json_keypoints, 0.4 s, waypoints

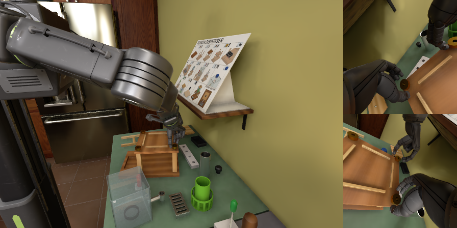R 480 -50 167, -7 -8 -99, 68 73 -10, 37, tips 12 14 104, 20 64 105, 5 65 105, -8 35 53, -18 33 48. L 525 103 169, -10 2 -99, -96 28 10, 38, tips 13 -14 104, 20 -64 105, 5 -64 105, -8 -34 54, -19 -33 48. Base. Camera 297 -662 549, 26 90 -36, 96 -29 -2
{"right": {"points": [488.3, -40.2, 286.3, 460.6, -70.4, 170.0, 499.6, -28.8, 164.0], "thumb": [12.3, 14.4, 104.3], "index": [19.9, 64.1, 105.0], "middle": [5.4, 64.6, 105.0], "ring": [-8.4, 34.7, 52.5], "little": [-17.7, 32.6, 48.4]}, "left": {"points": [537.4, 99.7, 288.5, 498.0, 110.6, 172.1, 553.0, 94.6, 166.2], "thumb": [12.7, -14.0, 104.5], "index": [20.5, -64.3, 105.1], "middle": [4.7, -64.1, 105.0], "ring": [-8.4, -33.7, 53.9], "little": [-18.5, -33.4, 48.3]}, "base": [0.0, 0.0, 0.000]}

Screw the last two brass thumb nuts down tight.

{"right": {"points": [485.2, -39.1, 288.6, 479.9, -78.0, 171.6, 487.4, -21.4, 166.5], "thumb": [12.4, 14.2, 104.3], "index": [19.9, 64.0, 105.0], "middle": [5.6, 64.8, 104.9], "ring": [-8.4, 34.2, 53.9], "little": [-17.6, 32.8, 49.9]}, "left": {"points": [536.3, 108.0, 289.0, 501.2, 89.9, 172.1, 552.3, 116.3, 166.9], "thumb": [12.8, -13.8, 104.5], "index": [20.4, -63.8, 105.1], "middle": [5.7, -65.0, 105.0], "ring": [-8.4, -33.7, 55.4], "little": [-17.9, -33.3, 49.3]}, "base": [-0.2, 0.1, 0.000]}
